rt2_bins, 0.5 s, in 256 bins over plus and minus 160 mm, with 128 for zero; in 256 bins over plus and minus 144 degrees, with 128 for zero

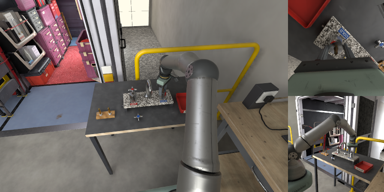R 679 -89 113, 0 0 -100, -72 69 0, 50. Base. Head -8 44. Camera 14 138 737, 71 -10 -70, -15 -99 0

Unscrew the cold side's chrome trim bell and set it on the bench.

0 128 128 128 128 128 184 162 128 128 128 128 128
